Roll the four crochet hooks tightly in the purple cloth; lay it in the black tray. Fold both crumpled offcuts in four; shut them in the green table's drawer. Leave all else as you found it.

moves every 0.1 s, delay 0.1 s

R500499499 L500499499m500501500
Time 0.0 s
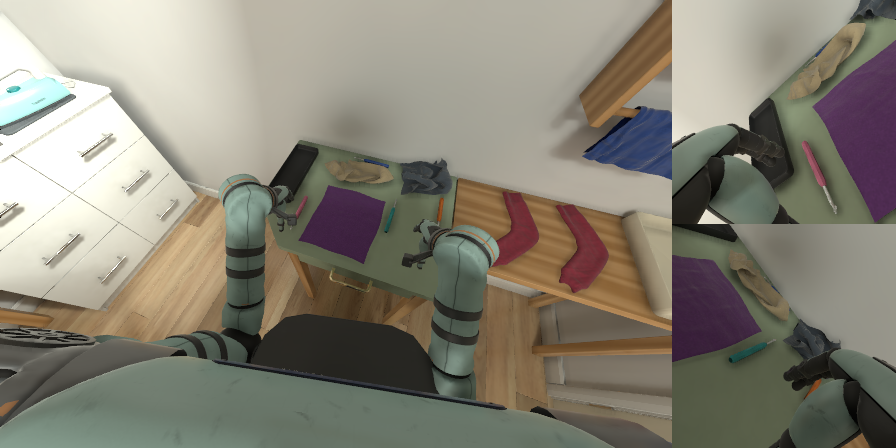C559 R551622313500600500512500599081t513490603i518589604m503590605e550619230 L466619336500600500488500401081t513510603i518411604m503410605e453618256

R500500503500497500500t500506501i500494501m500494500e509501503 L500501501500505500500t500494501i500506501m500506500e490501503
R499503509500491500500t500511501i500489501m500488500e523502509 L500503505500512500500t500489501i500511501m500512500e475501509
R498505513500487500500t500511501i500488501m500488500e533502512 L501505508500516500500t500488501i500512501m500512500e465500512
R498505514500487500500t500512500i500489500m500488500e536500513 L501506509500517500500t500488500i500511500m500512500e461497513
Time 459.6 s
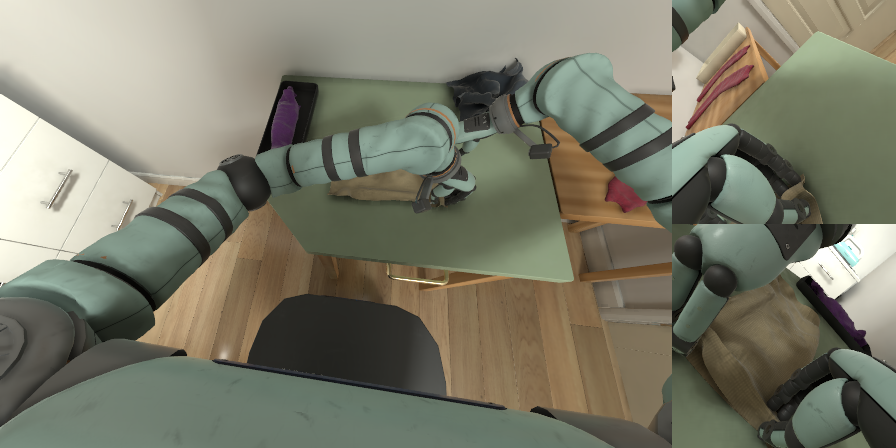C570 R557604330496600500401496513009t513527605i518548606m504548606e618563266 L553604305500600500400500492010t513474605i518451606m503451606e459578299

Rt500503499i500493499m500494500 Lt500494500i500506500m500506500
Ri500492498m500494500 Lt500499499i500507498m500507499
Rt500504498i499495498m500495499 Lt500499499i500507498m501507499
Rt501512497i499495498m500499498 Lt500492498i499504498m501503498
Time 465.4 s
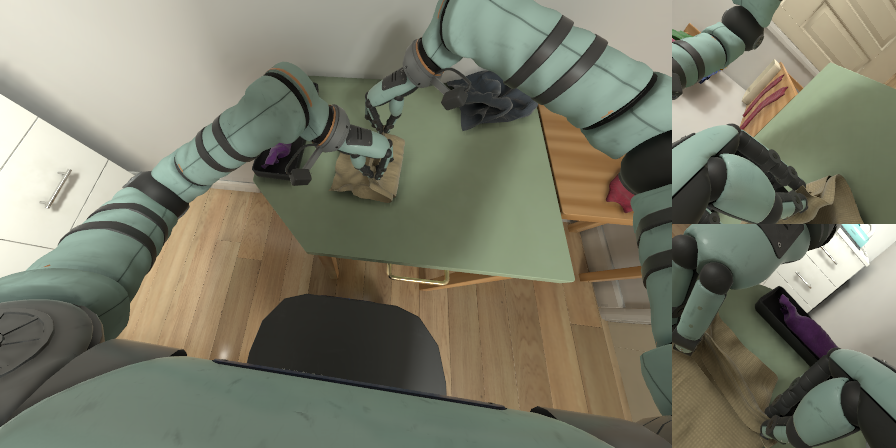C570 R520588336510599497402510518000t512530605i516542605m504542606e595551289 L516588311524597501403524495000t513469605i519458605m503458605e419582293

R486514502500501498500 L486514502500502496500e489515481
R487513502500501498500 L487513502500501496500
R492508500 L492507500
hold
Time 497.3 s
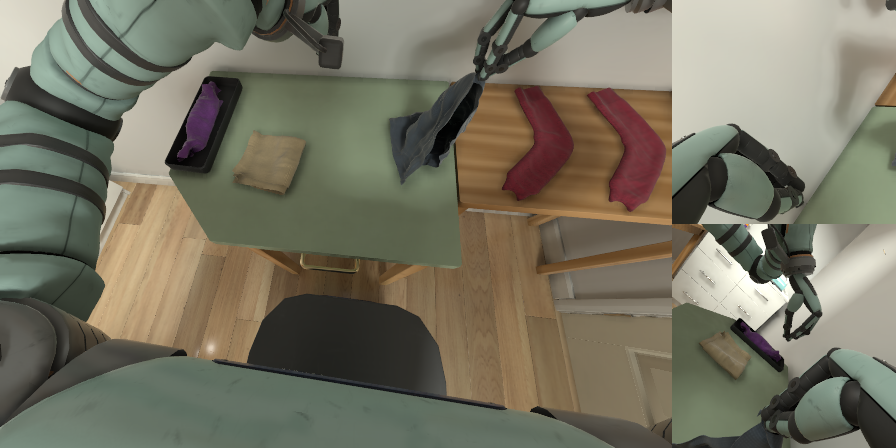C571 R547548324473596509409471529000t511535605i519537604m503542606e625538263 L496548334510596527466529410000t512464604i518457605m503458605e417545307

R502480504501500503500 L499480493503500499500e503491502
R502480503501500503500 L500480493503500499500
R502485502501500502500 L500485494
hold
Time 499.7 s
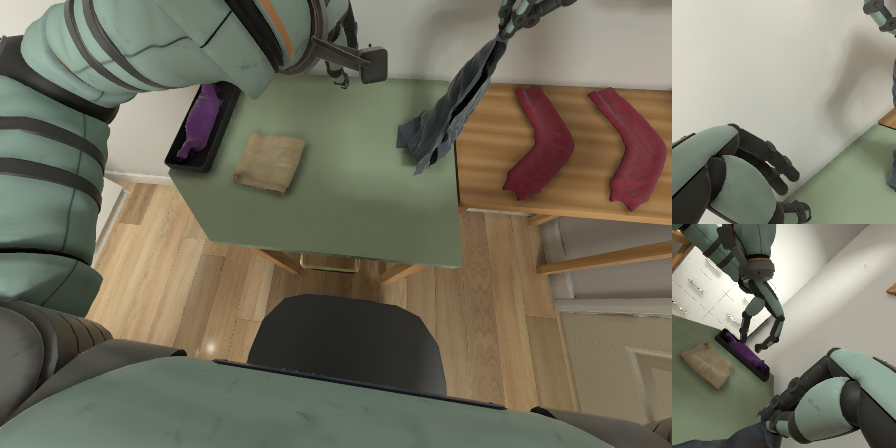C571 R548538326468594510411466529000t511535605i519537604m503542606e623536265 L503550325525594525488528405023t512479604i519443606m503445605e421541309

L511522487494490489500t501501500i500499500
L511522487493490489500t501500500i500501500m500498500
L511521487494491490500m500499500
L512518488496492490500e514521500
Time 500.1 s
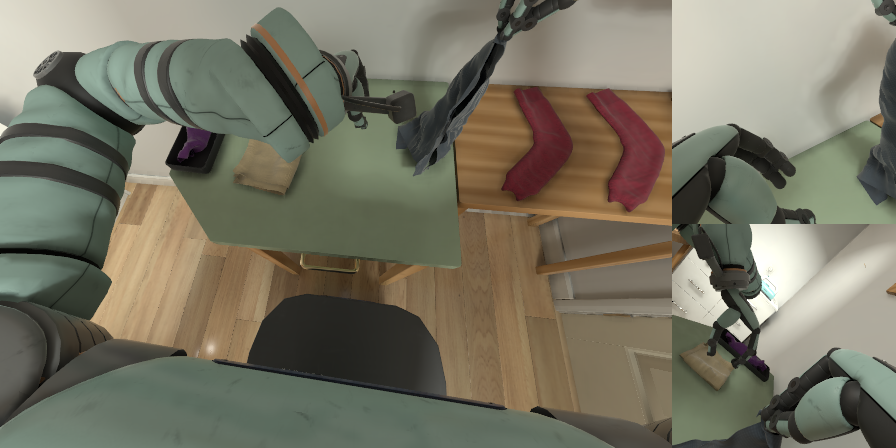C570 R548539327467594510411466529000t511535605i519537604m503542606e623536265 L509561320537591521507520402031t512483604i518439606m503440605e426545310

L514514490498494490500e522552493
L514513492499494490500e536594474
L511513493500492490500e533585468
L510513493500492489500e521551474
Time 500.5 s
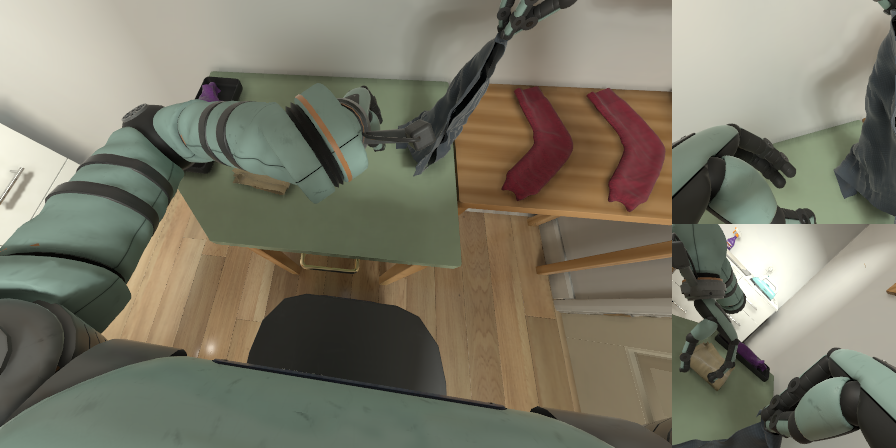C570 R548539326468594510411466529000t511535605i519537604m503542606e623536265 L516568316548585521519513403031t513483604i518440605m503439605e437567306

L512513492500493489500e513532480
L512513492500493490500e510525482
L512513492500493490500e509520483
L512513492500493490500e507518484
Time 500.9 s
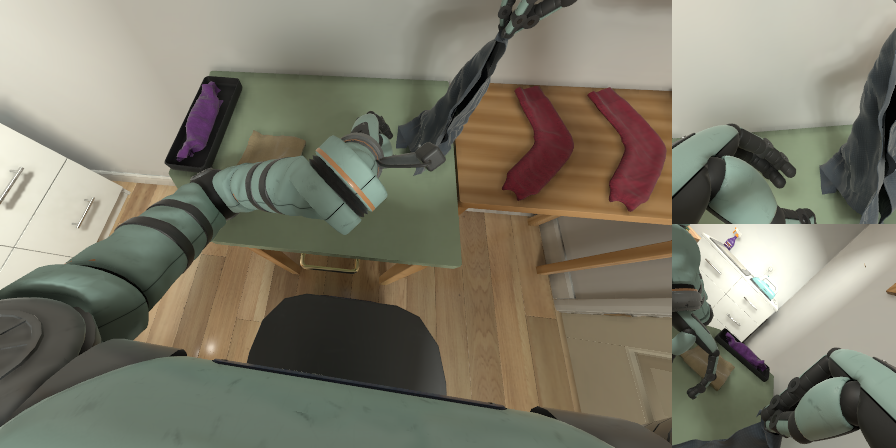C571 R548538326467594510411466529000t511535605i519537604m503542606e623536265 L521575313558577527532509406031t513483604i518440605m503439605e445585296

L512514492500494490500e507517484
L513513492499494490500e507517483
L499498500500500500500
hold
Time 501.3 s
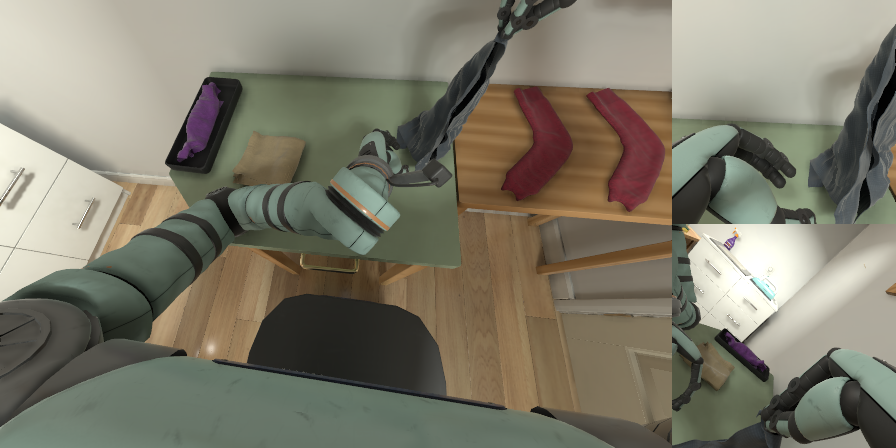C570 R548539327467594511411466529000t511535605i519537604m503542606e623536265 L525578312562572531539506408031t513483604i518440605m503439605e447591291

hold
hold
hold
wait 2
L500499499499506500500e490494506
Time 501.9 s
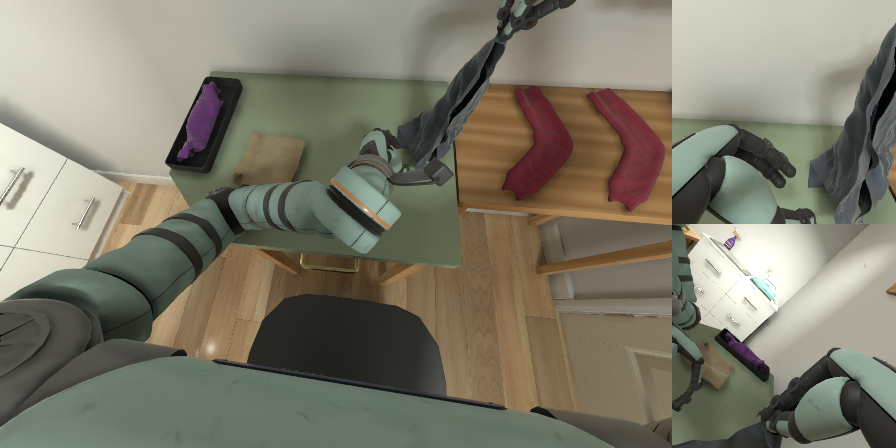C570 R548539327467594510411466529000t511535605i519537604m503542606e623536265 L525578312563572531539506408031t513483604i518440605m503439605e448591291

L501499500498512501500e482491509
L501498500497514501500e481491508
L501497499497515501500e483493506
L501497499498515501500
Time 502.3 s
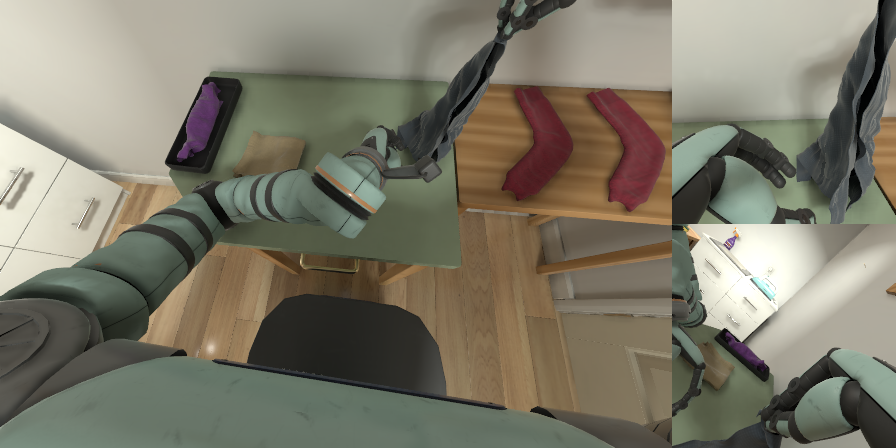C570 R548539326467594510411466529000t511535605i519537604m503542606e623536265 L526579312566573517523503403031t513483604i518440605m503439605e443588293

L502498500498513501500
R499498499 L501498500498508500500
hold
L499499499500501500500
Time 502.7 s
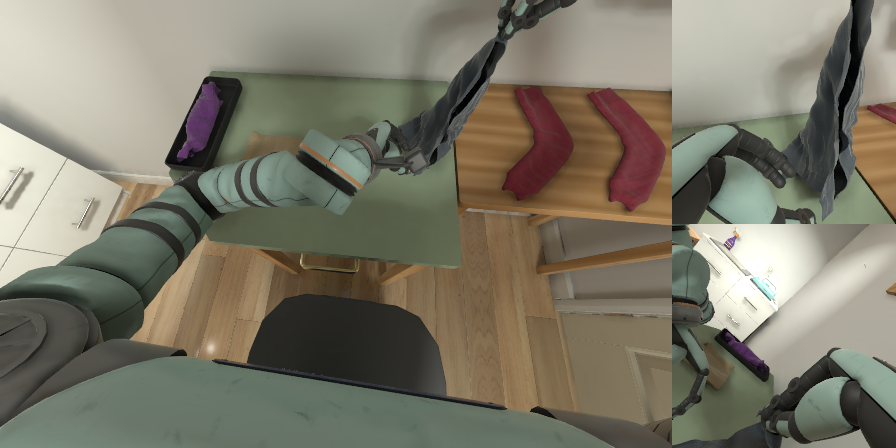C571 R548538326467594510411466529000t511535605i519537604m503542606e623536265 L527578312567574505507500400031t513483604i518440605m503439605e437585296

hold
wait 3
L498498499
hold
hold
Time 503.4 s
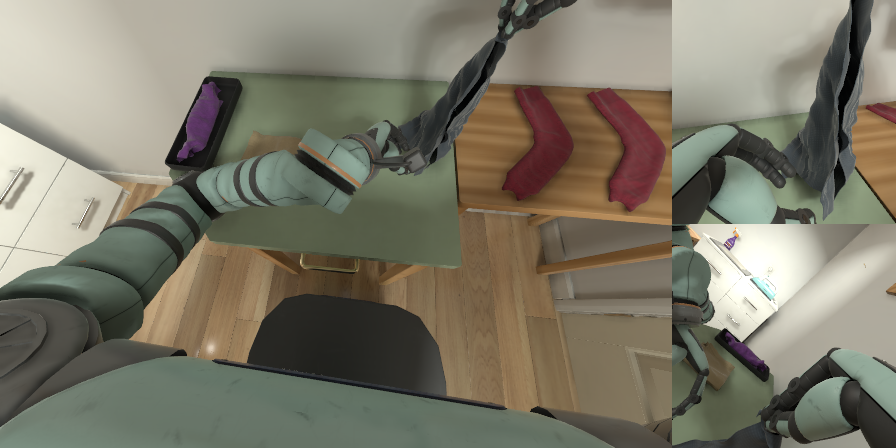C571 R548538326467594510411466529000t511535605i519537604m503542606e623536265 L527578312567574505507500400031t513483604i518440605m503439605e436585296

hold
Le495491505
L499499498e489476515
Le486464521
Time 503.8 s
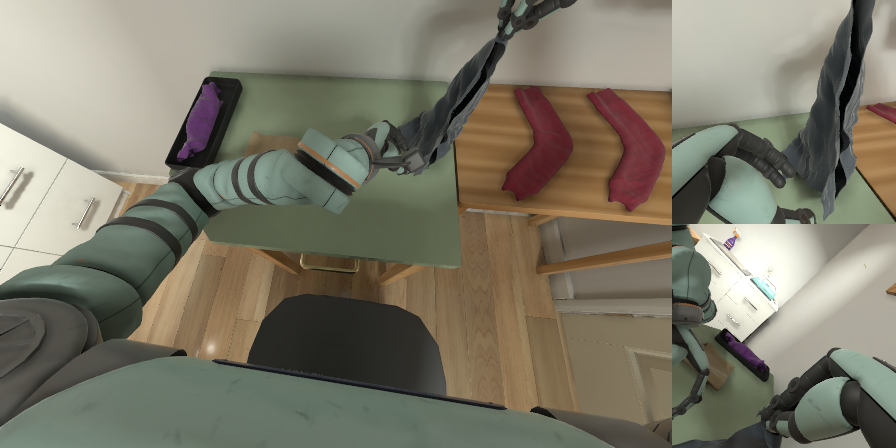C570 R548538326467594510411466529000t511535605i519537604m503542606e623536265 L527579312567574505507500400031t513483604i518440605m503439605e436584297

Le487460521
Le491465516
hold
L499498499
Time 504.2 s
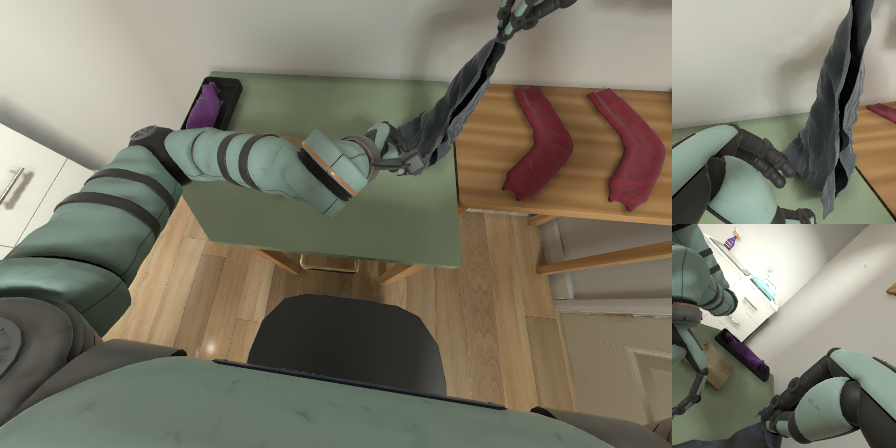C570 R548539326467594510411466529000t511535605i519537604m503542606e623536265 L527578312567574505507500400031t513483604i518440605m503439605e431568305

hold
hold
L505507502e504511496
L511515504e508522491
L513518504
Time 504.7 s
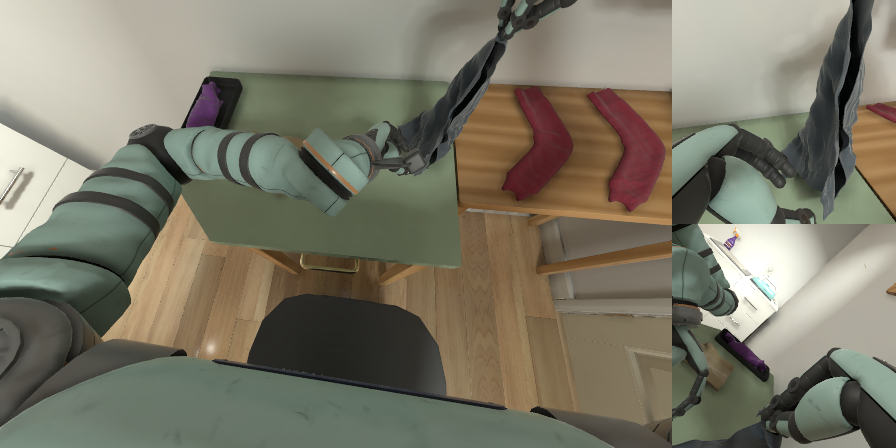C570 R548538326467594510411466529000t511535605i519537604m503542606e623536265 L528580312567574505507500400031t513483604i518440605m503439605e431569305

L513518504
L510514502
L507509500
L507507500
